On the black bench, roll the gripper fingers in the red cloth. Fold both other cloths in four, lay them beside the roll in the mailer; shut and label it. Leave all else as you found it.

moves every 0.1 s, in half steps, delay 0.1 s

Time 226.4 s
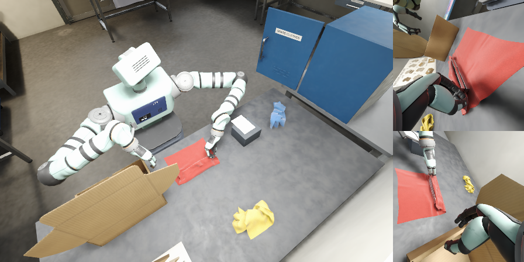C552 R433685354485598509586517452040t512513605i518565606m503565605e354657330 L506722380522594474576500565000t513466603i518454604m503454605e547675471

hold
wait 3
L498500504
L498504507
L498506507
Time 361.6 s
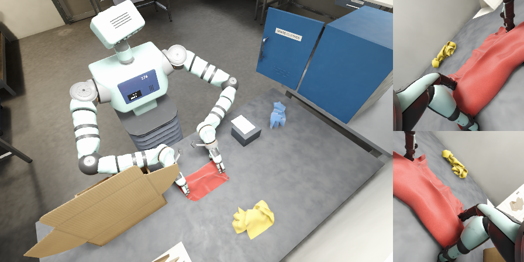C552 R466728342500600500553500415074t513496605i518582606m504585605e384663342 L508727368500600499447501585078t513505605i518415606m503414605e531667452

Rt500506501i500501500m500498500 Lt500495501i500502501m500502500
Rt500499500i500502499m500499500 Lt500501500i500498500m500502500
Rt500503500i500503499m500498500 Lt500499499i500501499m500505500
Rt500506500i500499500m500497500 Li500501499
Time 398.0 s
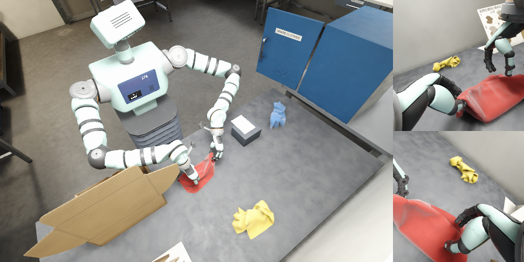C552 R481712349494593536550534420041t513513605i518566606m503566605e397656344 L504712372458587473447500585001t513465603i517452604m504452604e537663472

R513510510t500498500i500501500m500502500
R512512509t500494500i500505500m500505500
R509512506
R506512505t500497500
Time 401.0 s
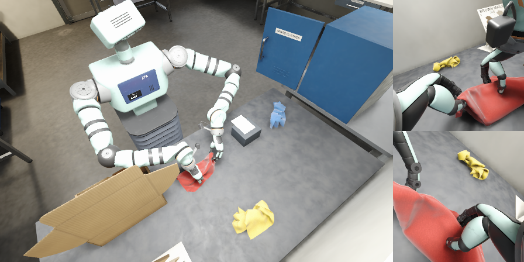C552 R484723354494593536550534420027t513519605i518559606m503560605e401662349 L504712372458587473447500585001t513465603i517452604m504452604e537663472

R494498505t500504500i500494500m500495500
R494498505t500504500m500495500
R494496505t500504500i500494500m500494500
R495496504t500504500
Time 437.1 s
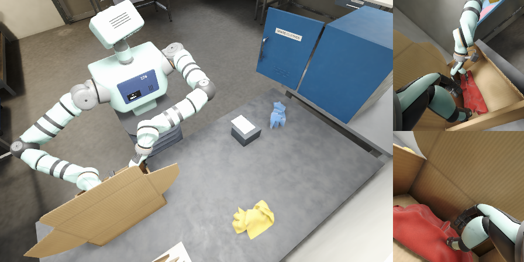C552 R403714309523597490554479419028t512519604i518560605m503560605e314654358 L427684342500600499563500578035t512484604i518437605m503437605e499635407

R498496504504500505500t500495500i500506500m500506500
R498498504t500498500i500502500m500502500
R498498504504500502500t500494500i500505500m500506500
R498496504505500504500t500497500i500502500m500502500
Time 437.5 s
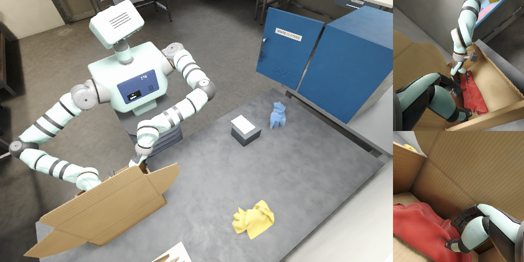C552 R402714310521598492555482418036t512515604i518564605m503564605e315652357 L427684342500600499563500578035t512484604i518437605m503437605e499635407

R499496506504500505500t501493500i500506500m500506500
R499498506504502505500t501498500i500502500m500501500
R498498504504502505500t500493500i500507500m500506500
R498498504502500503500t500498500i500502500m500502500
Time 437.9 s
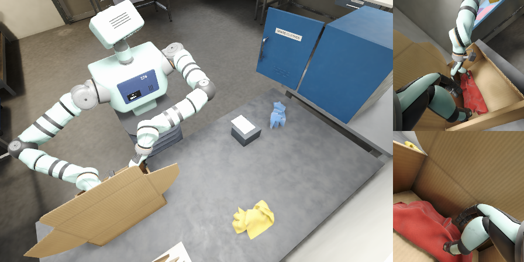C552 R402714310517598496554487417047t513510604i518569605m503569605e316651356 L427684342500600499563500578035t512484604i518437605m503437605e499635407

R498498504502500503500t500493500i500507500m500507500
R498498504505500504500t500498500i500501500m500502500
R498498504505500504500t500493500i500506500m500507500
R498498504504502505500t500498500i500502500m500502500
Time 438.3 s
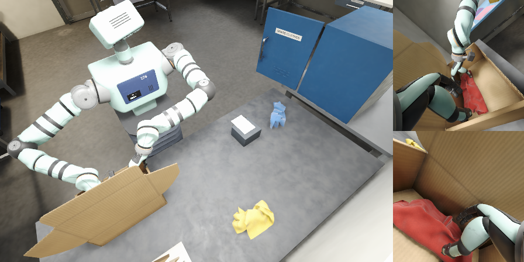C552 R401715310515599499555491417057t513505605i518574605m503574605e316650356 L427684342500600499563500578035t512484604i518437605m503437605e499635407

R498498504504502505500t500493500i500507500m500507500
R500498503502500503500t500498500i500502500m500502500
R498504504501500502500t500493500i500506500m500506500
R496510505t500498500i500502500m500502500
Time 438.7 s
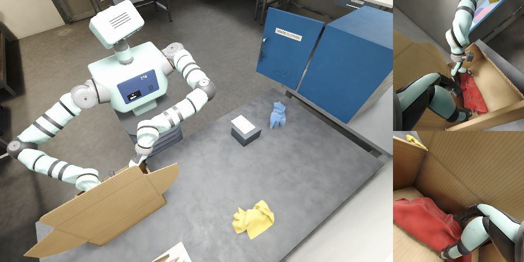C552 R401716311512599501554494416067t512499605i518579605m503579605e317650355 L427684342500600499563500578035t512484604i518437605m503437605e499635407

R497514502t500495500i500505500m500505500
R498518501
R500516503
R501514504
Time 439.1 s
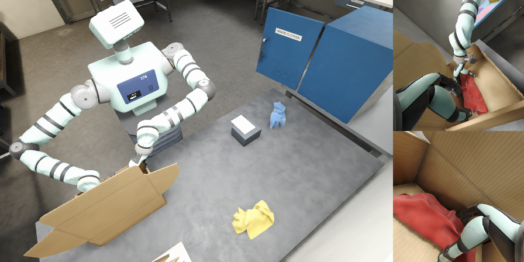C552 R400720311512599501554494416077t512494605i518584605m503584605e317653356 L427684342500600499563500578035t512484604i518437605m503437605e499635407

R500514503
R500514503
R501512502
R501510502
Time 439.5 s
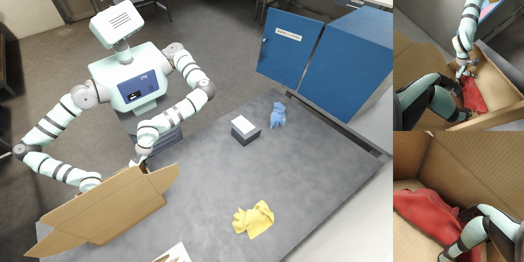C552 R400723311512599501554494416077t512494605i518584605m503584605e317655356 L427684342500600499563500578035t512484604i518437605m503437605e499635407

R500508503
R501504504
R501502504
R500502503
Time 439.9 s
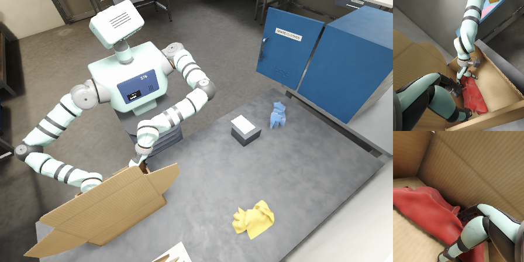C552 R400725311512599500554494416079t512494605i518584605m503586605e318656356 L427684342500600499563500578035t512484604i518437605m503437605e499635407

hold
Rm500497501
hold
hold
R500498503t500502500i500498501m500496501
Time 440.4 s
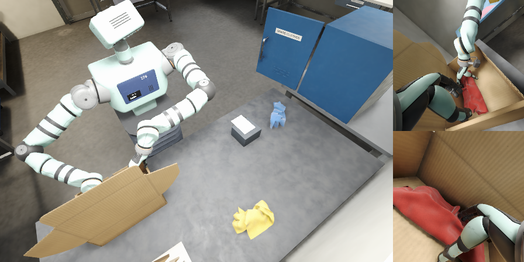C552 R400725310512599500554494416079t512494605i518585605m503586605e318657356 L427684342500600499563500578035t512484604i518437605m503437605e499635407

R501496502t500504501i500496501m500498501
Rt500501500i500497500m500497500
R501498502t500503500i500496500m500495500
R501498502
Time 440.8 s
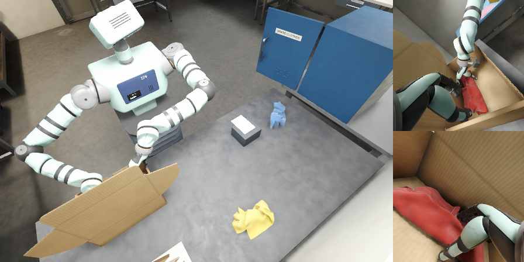C552 R400725310512599501554494416073t513497605i518582605m503584605e318656356 L427684342500600499563500578035t512484604i518437605m503437605e499635407

R501498502i500495500m500495500
R503498500t500502499m500495500
Rt500503499i500496500m500495500
R501498502i500496500m500495500
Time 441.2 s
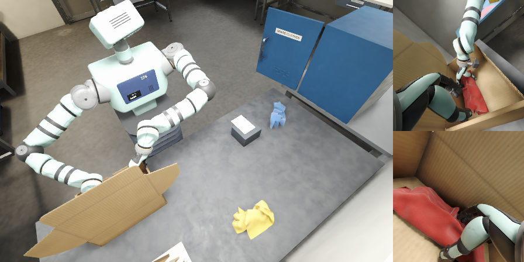C552 R401725310512599501554494416066t513500604i518578605m504580605e318657356 L427684342500600499563500578035t512484604i518437605m503437605e499635407

R503498500t500502500i500498500m500498500
Rt500507500i500494500m500496500
R501496502t500511500i500492500m500495500
R502496499t500512500i500491500m500494500
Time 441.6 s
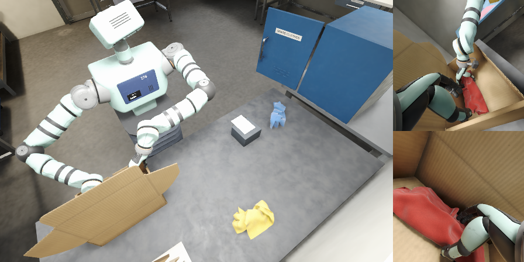C552 R401725309512599501554494416060t513504604i518575605m504577605e319657355 L427684342500600499563500578035t512484604i518437605m503437605e499635407

Rt500512500i499491500m500494500
R503500500t501512500i499493500m500493500
Rt501512500i500494500
R502500499501500502500m500492500
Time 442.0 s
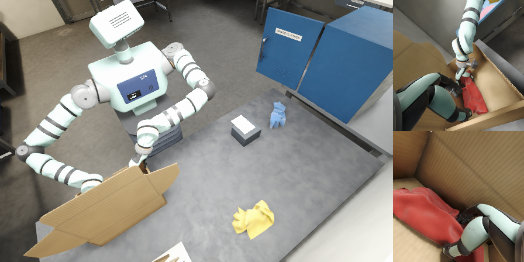C552 R401724309512599501554494416053t513506605i517567605m504576605e319657355 L427684342500600499563500578035t512484604i518437605m503437605e499635407

R502502499
Rt500512499i500497500
R500502500m500493500
hold
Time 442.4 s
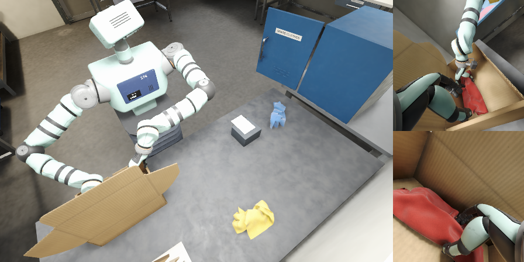C552 R402724309512599501554494416050t513507605i518566605m504574605e319657355 L427684342500600499563500578035t512484604i518437605m503437605e499635407

Rt500513499i500496499m500493500
hold
Rm500493500
hold
Rm500493500
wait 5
R500502503t500515499i500495500m500492500
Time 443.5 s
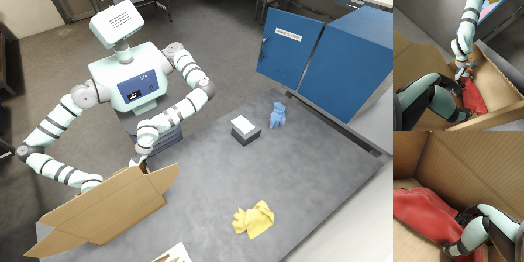C552 R402724309512599501554494416050t513507605i518565605m504573605e319657355 L427684342500600499563500578035t512484604i518437605m503437605e499635407

R500500503t501518498i500494499m500491499
R498496504t501514499i500497500m500494500
R498490504t500504500i500502500m500501500
R498486507t500495500i500508500m500506500
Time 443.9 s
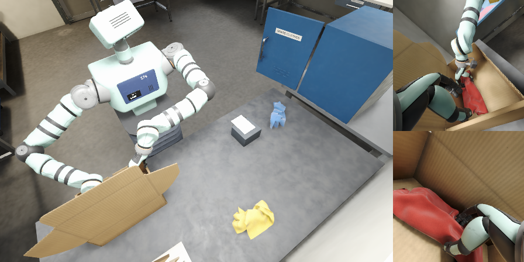C552 R401723309512599501554494416043t513511604i518565605m504568605e319656355 L427684342500600499563500578035t512484604i518437605m503437605e499635407

R499482508500496500500t500496500i500505500m500502500
R499474508500486503500t500491500i500508500m500506500
R499468511502478506500t500497500i500502500m500501500
R499468516502474506500t500493500i500506500m500506500
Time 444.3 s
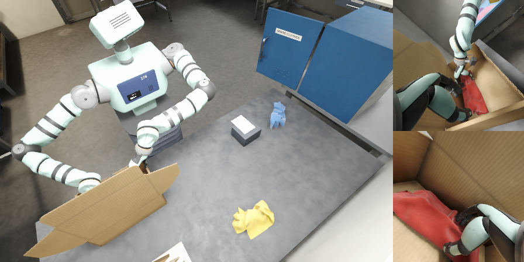C552 R401719310510599502560495420054t513506605i518573605m504573605e318650354 L427684342500600499563500578035t512484604i518437605m503437605e499635407

R499470516502472506500t500498500i500502500m500502500
R501478517501470504500t500493500i500507500m500507500
R502484516500470503500t500498500i500502500m500502500
R502490516500468503500t500494500i500506500m500506500
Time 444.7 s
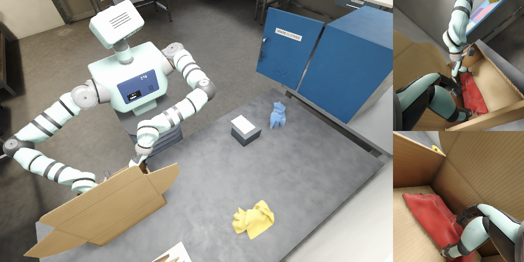C552 R401715313506600504576499435064t513501605i518578605m504578605e317644354 L427684342500600499563500578035t512484604i518437605m503437605e499635407

R501494514498466501500t500497500i500502500m500502500
R501496514498466501500t500496500i500504500m500504500
R502496516498468501500
R503498518498468501500t500497500i500503500m500503500
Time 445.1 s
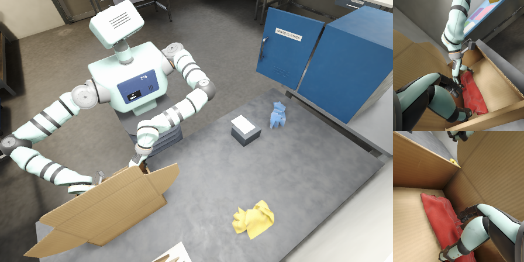C552 R401714316503600504590499456073t513496605i518582605m504582605e318642353 L427684342500600499563500578035t512484604i518437605m503437605e499635407

R503500518497466500500i500502500m500503500
R503500518496466501500t500498500i500502500
R502500519497466502500t500498499i500502500m500503500
R501500517498466501500
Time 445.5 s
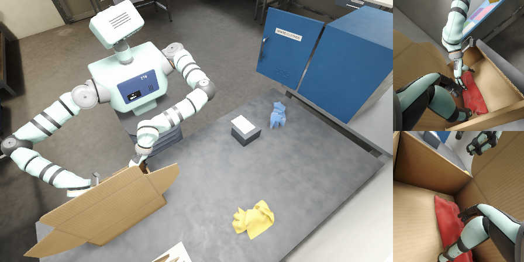C552 R401714319502600503597499478078t512494605i518585605m504585605e318643353 L427684342500600499563500578035t512484604i518437605m503437605e499635407

R502500516498466501500t500498499i500502499m500503500
R502502516498468501500i500501500
R502502516497468500500
R501502514497466500500t500498500i500502500m500501500
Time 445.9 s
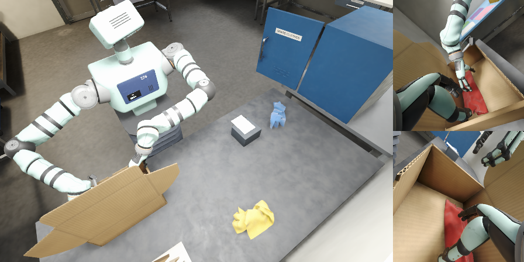C552 R401715322501600502600499503081t512492604i518587605m504587605e319646353 L427684342500600499563500578035t512484604i518437605m503437605e499635407

R501504514498466501500
R502508516498468501500
R502512519498468501500e516514491
R501514517498468501500
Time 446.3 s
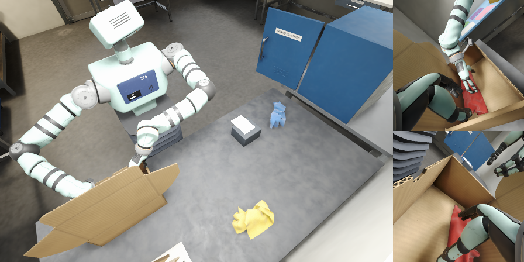C552 R401717325501600500595499532081t512490603i518587605m504588605e322650351 L427684342500600499563500578035t512484604i518437605m503437605e499635407

R501514514500468500500
R500516513500472500500
R500516510500480500500
R499514506501490502500
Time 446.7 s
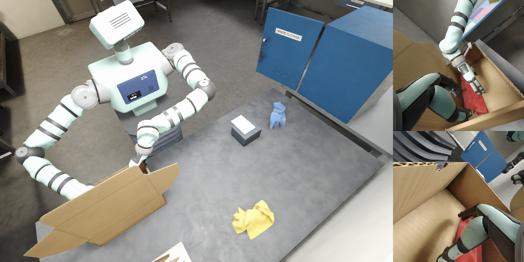C552 R401722328501600500585499552081t512490603i518587605m504588605e325655350 L427684342500600499563500578035t512484604i518437605m503437605e499635407

R501514504
R501512502498500501500
R503510500
R503504498
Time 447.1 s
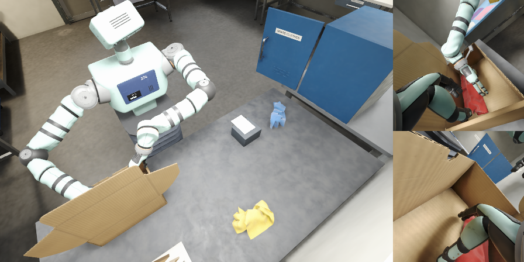C552 R401725328500600501584500554081t512490603i518587605m504588605e326656350 L427684342500600499563500578035t512484604i518437605m503437605e499635407

R505498496
R508496494
R507498492
R507498492
